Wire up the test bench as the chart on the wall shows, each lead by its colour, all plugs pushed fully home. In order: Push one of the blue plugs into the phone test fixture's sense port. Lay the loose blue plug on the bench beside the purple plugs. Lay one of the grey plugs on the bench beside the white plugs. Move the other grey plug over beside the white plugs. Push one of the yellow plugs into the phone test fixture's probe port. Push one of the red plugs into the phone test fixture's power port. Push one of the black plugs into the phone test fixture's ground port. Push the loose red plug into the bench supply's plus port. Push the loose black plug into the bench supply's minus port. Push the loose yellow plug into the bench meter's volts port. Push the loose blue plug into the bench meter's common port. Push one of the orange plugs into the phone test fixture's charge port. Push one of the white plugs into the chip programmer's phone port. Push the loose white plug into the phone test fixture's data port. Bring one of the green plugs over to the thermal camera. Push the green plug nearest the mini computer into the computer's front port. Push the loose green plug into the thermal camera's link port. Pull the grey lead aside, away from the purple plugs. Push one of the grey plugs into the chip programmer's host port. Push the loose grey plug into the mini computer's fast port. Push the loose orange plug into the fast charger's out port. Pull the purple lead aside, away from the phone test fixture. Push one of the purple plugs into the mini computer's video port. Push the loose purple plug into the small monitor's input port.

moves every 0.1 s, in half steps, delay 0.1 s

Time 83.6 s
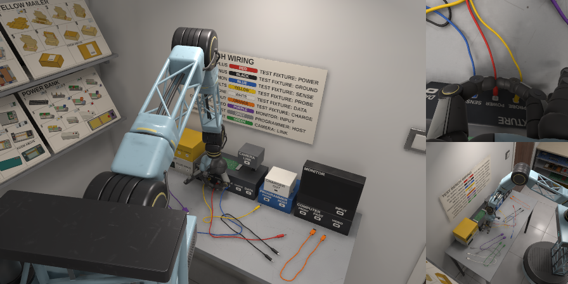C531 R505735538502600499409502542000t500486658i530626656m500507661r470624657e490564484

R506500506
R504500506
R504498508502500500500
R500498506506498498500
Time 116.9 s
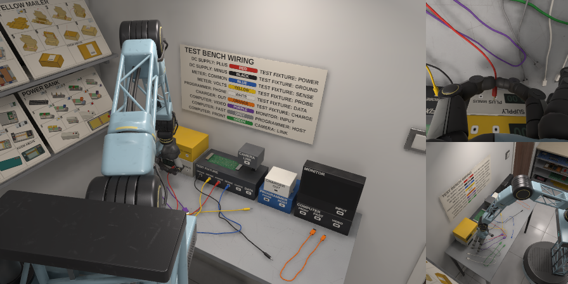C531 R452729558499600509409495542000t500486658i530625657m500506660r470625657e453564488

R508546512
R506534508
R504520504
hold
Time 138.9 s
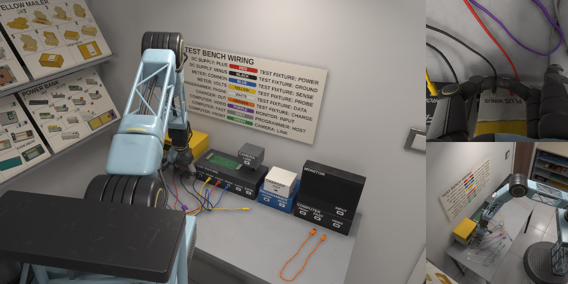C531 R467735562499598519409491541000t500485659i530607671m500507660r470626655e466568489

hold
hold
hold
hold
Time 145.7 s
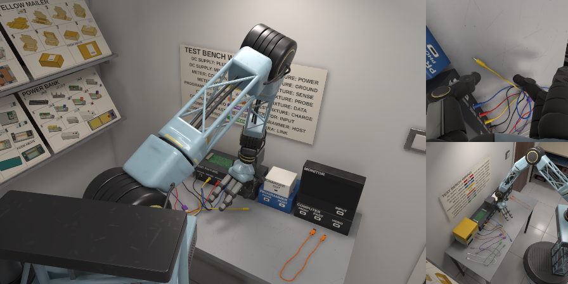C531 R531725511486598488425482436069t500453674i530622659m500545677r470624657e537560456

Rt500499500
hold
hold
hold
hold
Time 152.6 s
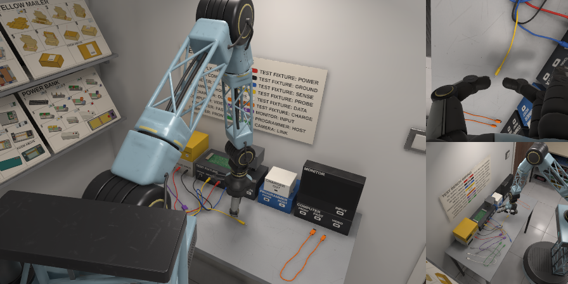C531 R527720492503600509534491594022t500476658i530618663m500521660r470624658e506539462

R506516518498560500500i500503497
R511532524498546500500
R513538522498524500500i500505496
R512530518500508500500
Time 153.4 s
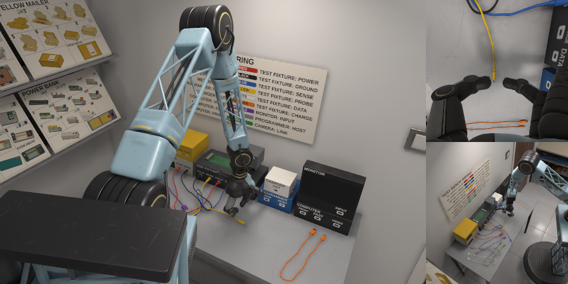C531 R530727497505600506564492577022t500476658i530621660m500521660r470624658e498547472

Ri500504496
hold
R500500500
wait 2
R498524500
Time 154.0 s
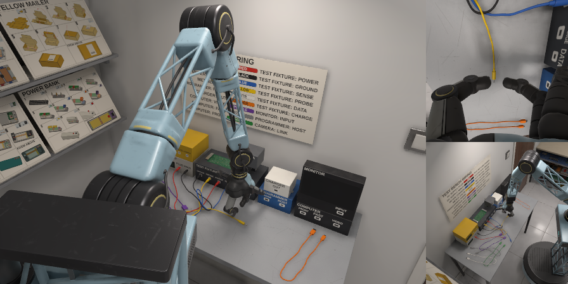C531 R530727497505600506563492577022t500476658i530621660m500521660r470624658e498547472

R496550502498498502500
R496568502496498502500i500505496
R498566504496498502500
R498548502i500503497
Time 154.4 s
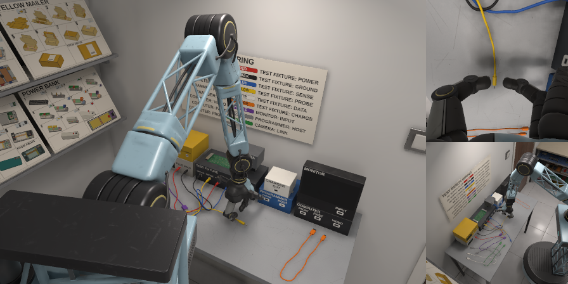C531 R529739497504600504563495578022t500476658i530624657m500521660r470624658e502558477

R500528500
R502514500
R498512500
hold
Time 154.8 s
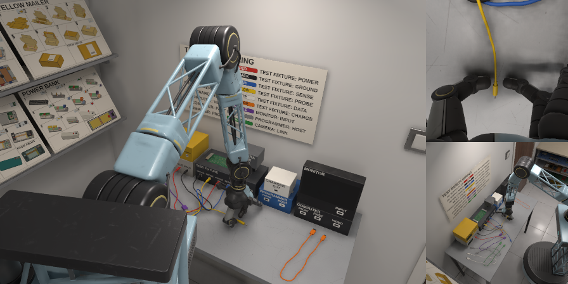C531 R529743497503600504563495578022t500477657i530625657m500521660r470624658e504561478

hold
Rt500499502
hold
Rt500499503
hold
Rt500498503
Rt500498503
hold
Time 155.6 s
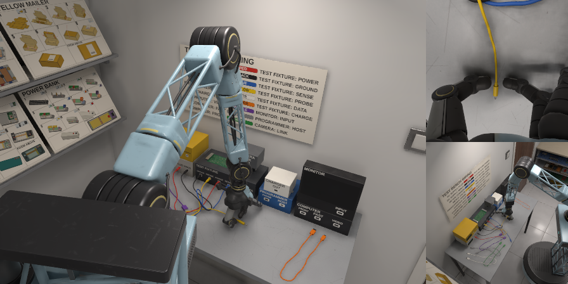C531 R529743497503600503563495578021t500477657i530625657m500521660r470624658e504561478

Rt500498503
Rt500500502m500498500
R502504500t500504501m500495500
R502502500
Rm500495500
R502502502t500503501m500495500
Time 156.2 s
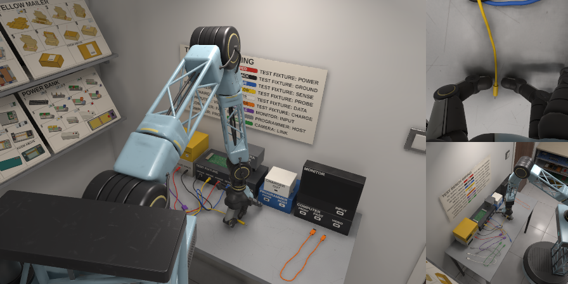C531 R529743497503600504563495578013t500480657i530625657m500517660r470624658e504561478

Rt500503501m500495500
Rt500503500m500495500
Rt500504500m500495500
Rt500504500m500495500
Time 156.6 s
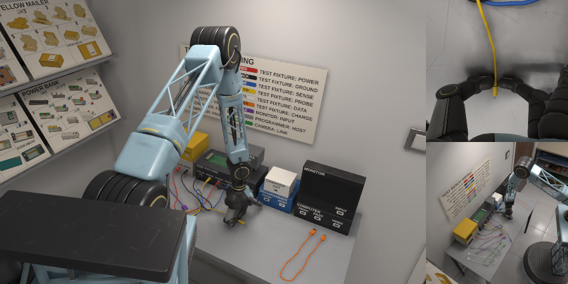C531 R529743497503600504563495578005t500483657i530625657m500511660r470624658e504561478

Rm500496500
Rt500504501m500497500
Rt500499500m500498499
Rt500502499i500497503m500495497r500499501
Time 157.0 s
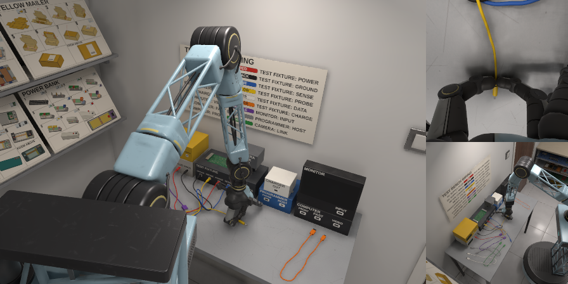C531 R529743498503600504563495578000t500486658i530625657m500509661r470624658e504561477

Rt500502498i500493506m500494496r500496504
R500500498t500503499i500493506m500494497r500494505
R500494498i500493506r500494505
R500484500i500493505r500495504
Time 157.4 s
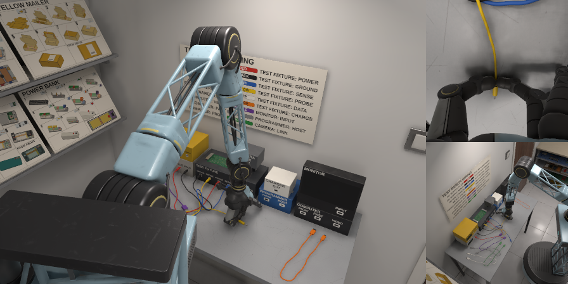C531 R529742497503600504563495578000t500486658i530618663m500507660r470618663e504561477

R500474500i500494505r500494504
R500468500t500502499i500496503m500496498r500495504
R500466500i500497502r500495503
R500468500i500501499r500496503
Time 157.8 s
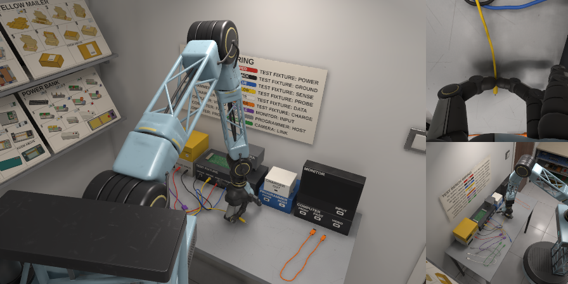C531 R529736497503600504563495578000t500486658i530610669m500507660r470612667e501556476

R500474500r500499500
R500482500r500498501
R500490500
R500496500r500497502
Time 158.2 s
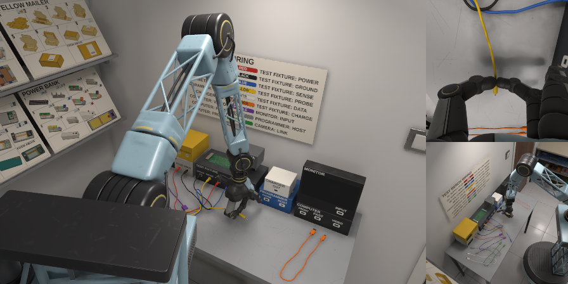C531 R529733497503600504563495578000t500486658i530611668m500507660r470610668e499552475

hold
hold
Rt500503498m500495497
Ri500505496r500501499
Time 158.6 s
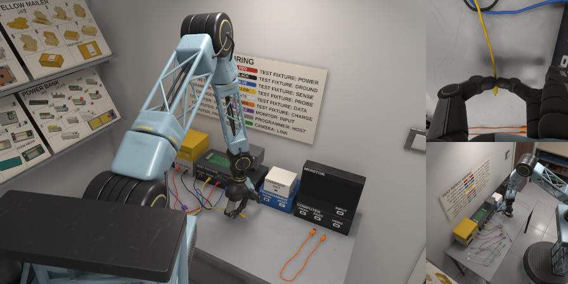C531 R529733497503600504563495578000t500486658i530611668m500507660r470608670e498552475

hold
Rr500502499
Rt500503499r500502499
hold
Rr500508494
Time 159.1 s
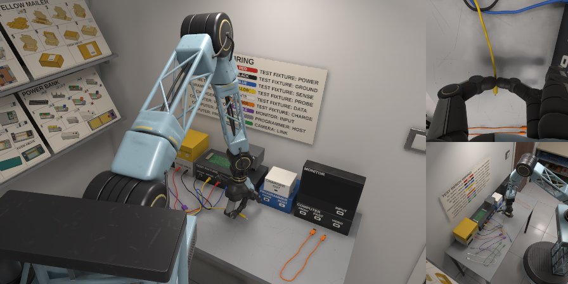C531 R529733497503600504563495578000t500486658i530611668m500507660r470610668e498552475

Rr500511491
Rr500511491
Rr500510492
Rr500505496
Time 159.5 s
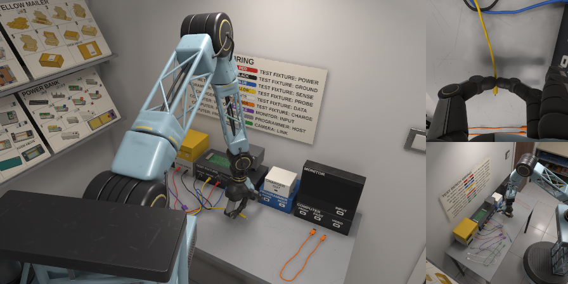C531 R529733497503600504563495578000t500486658i530611668m500507660r470620660e498552475

Rr500504497
Rr500502498
hold
hold
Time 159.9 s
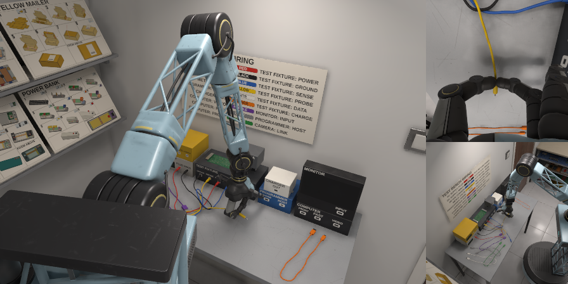C531 R529733497503600504563495578000t500486658i530611668m500507660r470625657e498552475

hold
R492488500500484500500
R484474502500466500500
R478460501500450498500
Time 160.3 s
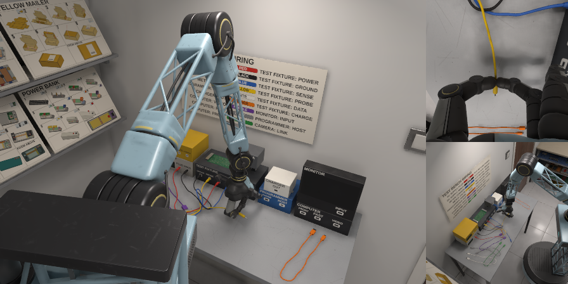C531 R528730498503600504553495584000t500486658i530611668m500507660r470623659e499550474

R472454501498442498500
R468450505498438498500
R464450507498436498500
R456450517500436498500
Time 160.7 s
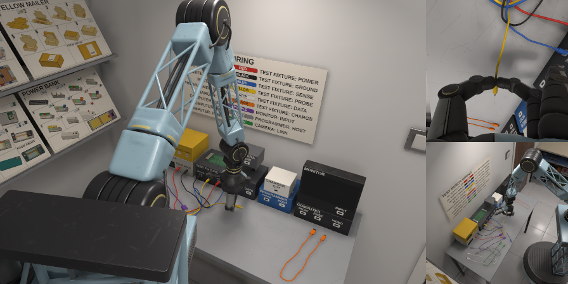C531 R522720498503600505513495599000t500486658i530611668m500507660r470623659e495541468

R447448531500436498500
R435446544498436496500e428462490
R424444556500436494500e416466494
R418446566502436494500
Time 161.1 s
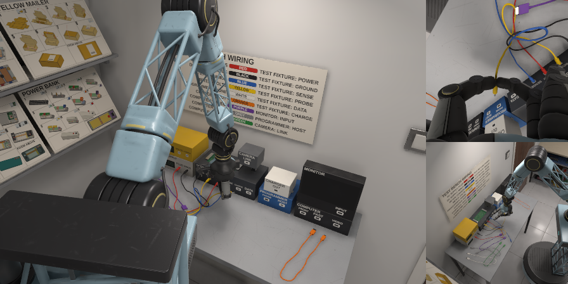C531 R509709507503600507467494594000t500486658i530611668m500507660r470623659e483533465

R414450570502438496500
R410464576502444496500
R402478583504450494500
R398500585504460494500
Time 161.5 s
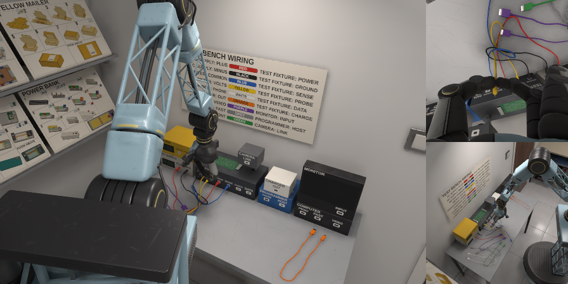C531 R490702522503599510432495573000t500486658i530611668m500507660r470623659e470529465

R398514587504468496500
R400522587506472496500
R400524585506474496500
R402522583506474496500
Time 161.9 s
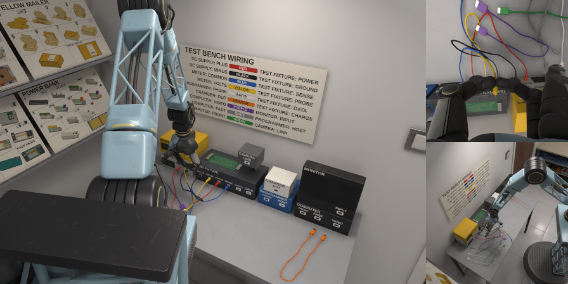C531 R470705540503599513417495556000t500486658i530611668m500507660r470623659e456537472

R406524584506474496500e439548528
R426528578506480498500e453550529
R448532567506484500500e473550529
R481528550e495538524
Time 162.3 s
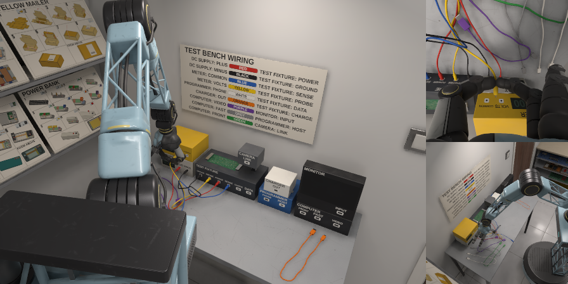C531 R453712557503598517409495542000t500486658i530611668m500507660r470623659e446547478

R503524530e508528518
R510514512502500500500e512514510
hold
hold
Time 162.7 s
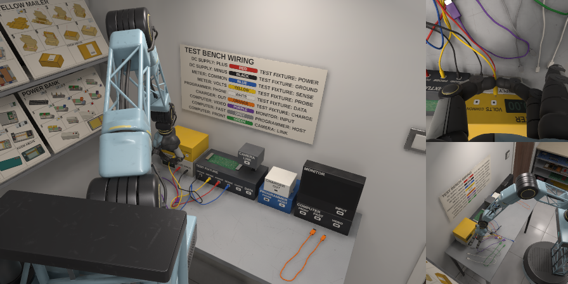C531 R454715559503598518409495541000t500486658i530611668m500507660r470623659e447551480

hold
hold
Rr500504496
hold
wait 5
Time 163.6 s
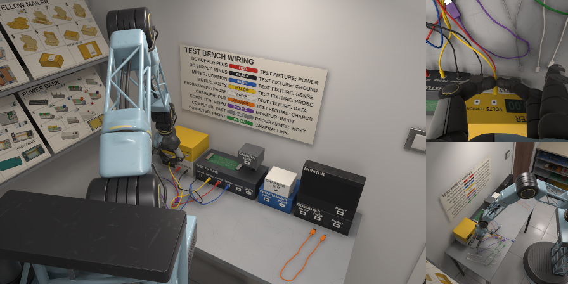C531 R454715559502598518409495542000t500486658i530611668m500507660r470623659e447551480

hold
hold
hold
R506500510i500502498r500502498
R511500520
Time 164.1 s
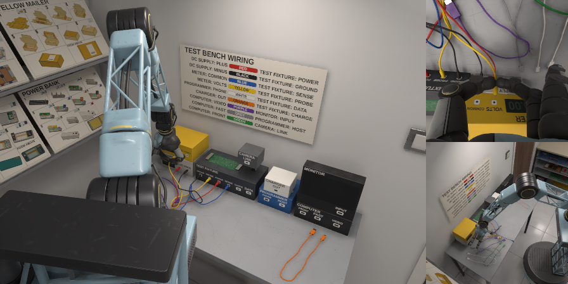C531 R455715560503598518409495542000t500486658i530610669m500507660r470622659e447552481

R517500526
R515500524i500502498r500502498
R510500518i500502499r500502498
R506504510
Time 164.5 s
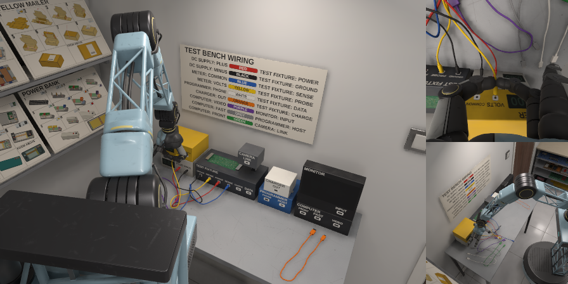C531 R457715565502598518409495542000t500486658i530606672m500507660r470621660e449554482

R504504506
R502502506
R502500506
R504500506
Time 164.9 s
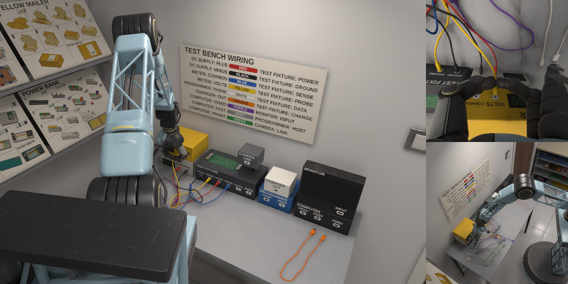C531 R458715566502598518409495542000t500486658i530608670m500507660r470621661e449555483

R506500506
R506498508
R502496508
R498492508i500502499r500502498
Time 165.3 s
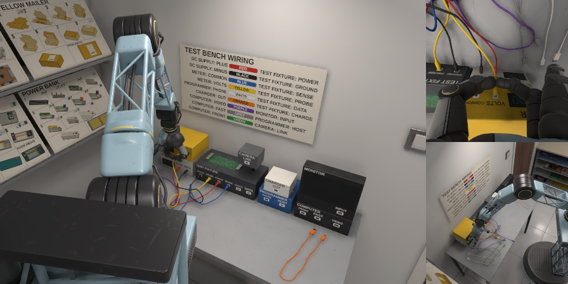C531 R458715567502598518409495542000t500486658i530608670m500508660r470621661e450556483

R496492508
R498492510r500502498
R500494508t500502499i500502499r500502498
Rr500502498
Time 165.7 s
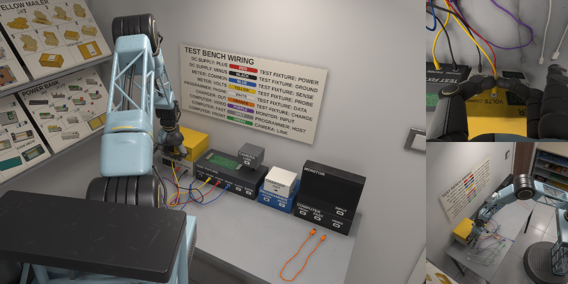C531 R457714568502598518409495542000t500485659i530611668m500507660r470618663e449556483

Ri500502499r500502498
hold
hold
hold
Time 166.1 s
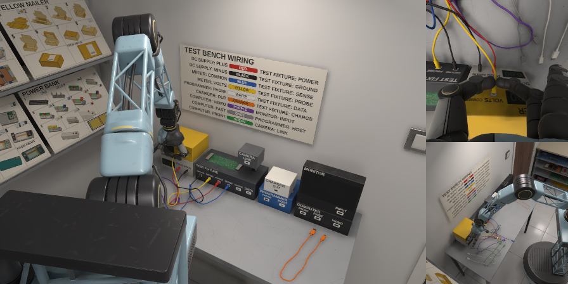C531 R457714568502598518409495542000t500485659i530612668m500507660r470616664e449556483

hold
R502498506i500506495
R502498510
R504496514i500507494
R508496516i500509492
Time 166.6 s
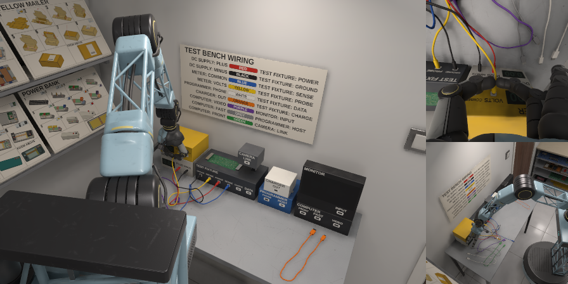C531 R457714569502598517409495542000t500485659i530617663m500507660r470616664e449556483

R510494518i500509492
R512494518
R510494518
R506494512
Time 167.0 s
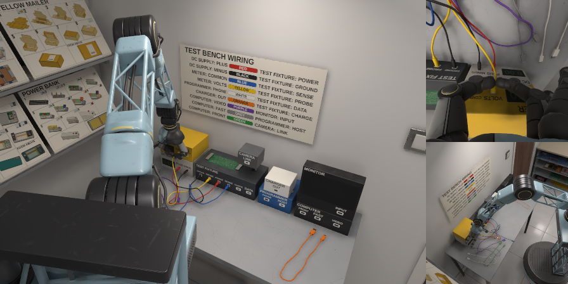C531 R458714570502598517409495542000t500485659i530626656m500507660r470616664e450557484

hold
hold
hold
R502498506
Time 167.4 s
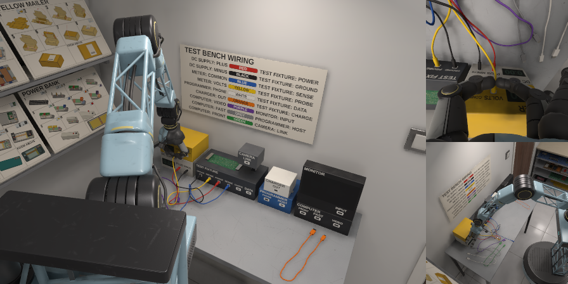C531 R458714570502598517409495542000t500485659i530626655m500507660r470616664e450557484

R500500500
R498500498
hold
hold
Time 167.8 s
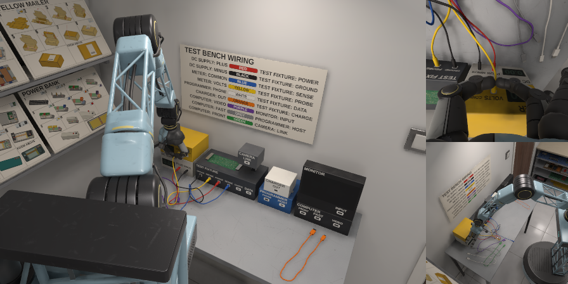C531 R458714570502598518409495542000t500485659i530626655m500507660r470616664e450556483

hold
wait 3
Rt500500499i500499502m500507500r500510491
Rt500497499m500512500
R498500498t500492498m500517500
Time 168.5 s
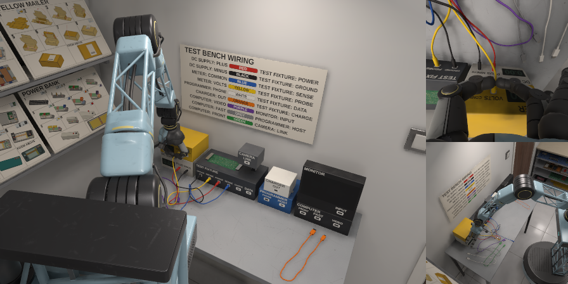C531 R458714569502598518409495542007t500484658i530625656m500514660r470621660e450556483

Rt500489499m500511500r500505496
Rt500493500r500505496
Rt500497501m500501501r500503497
Rr500501499
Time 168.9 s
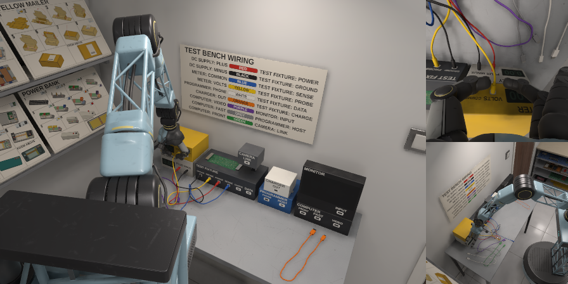C531 R458714569502598518409495542023t500476658i530623658m500522660r470624658e449556483

R500500498r500501499
Rm500499500
R500498496
R498496496
R498490496
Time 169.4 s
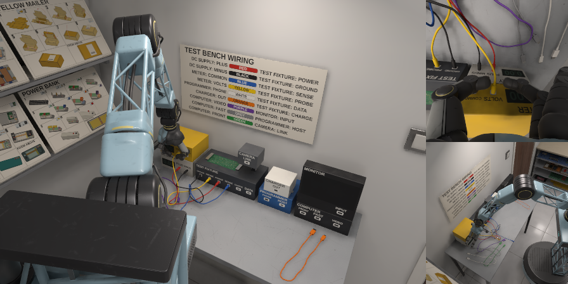C531 R457714569502598518409495542023t500476658i530623658m500522660r470623658e449556483

R494474488500502500500
R489450476500504500500
R485444458500522500500
R490456440498548502500
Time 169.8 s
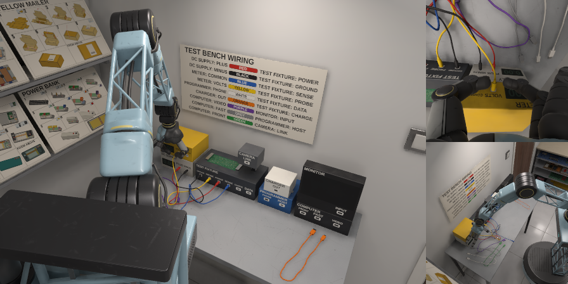C531 R456707565503598518410494544023t500476658i530623658m500522660r470623658e446548478

R494476430496568504500e423468464
R500490430496576504500
R502498432496578504500
R502502434496578504500
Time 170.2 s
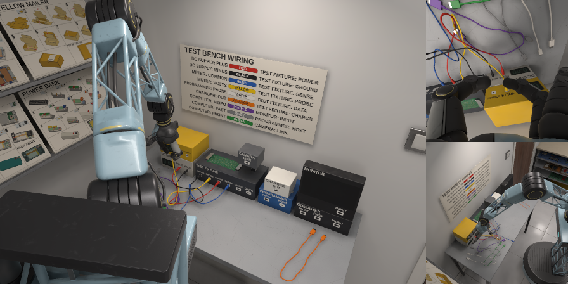C531 R456703550509599513446493584022t500476658i530623658m500522660r470623658e432542472

R504500436496576504500
R502500436496576504500
R504500434498576504500
R504502434498576504500e450500481
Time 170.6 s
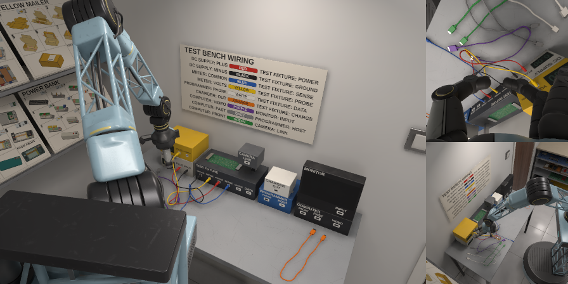C531 R456703538511599507492494600022t500476658i530623658m500522660r470623658e422541467

R504500434500576504500e454500481
R502500434500576504500e460498481
R504500434500576504500e468496481
R506502434502576504500e470496481
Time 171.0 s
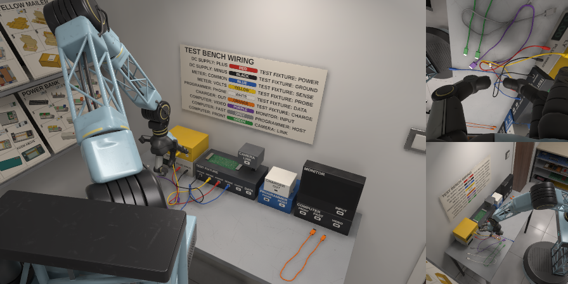C531 R457703524510599501546494589022t500476658i530623658m500522660r470623658e415540463

R506502434502576504500
R504500434502574504500
R504500434502574502500
R504500434502576502500e474494481
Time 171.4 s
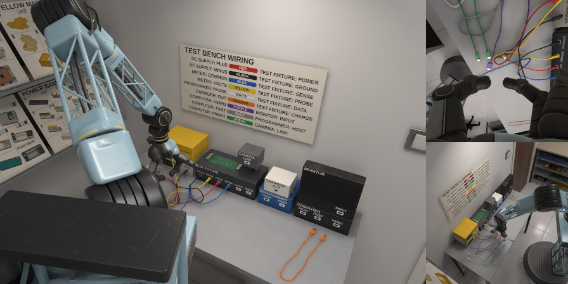C531 R458703509507600498589494546022t500476658i530623658m500522660r470623658e410538459

R504502432502576502500e476496481
R504500432504576502500e480494481
R506502432504576500500
R504504434504576500500
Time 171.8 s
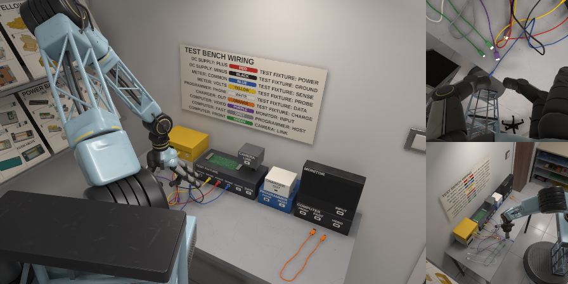C531 R459703495505600498600495492022t500476658i530623658m500522660r470623658e406537455

R503522444502564500500
R503546460502546500500e497528524
R503564478500526500500
R500568490
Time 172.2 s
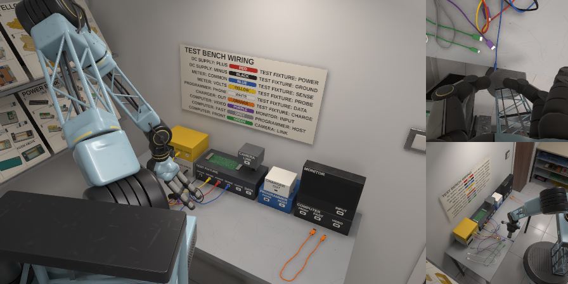C531 R459709487504600498591495459022t500476658i530623658m500522660r470623658e406541459

R500562498
R502558500
R500554500e505544532
R500546500
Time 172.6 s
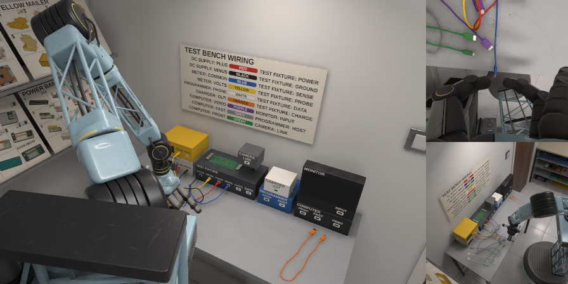C531 R460722486505600497590495457022t500476658i530623658m500522660r470623658e408551467

R500530500
hold
R500502500
hold
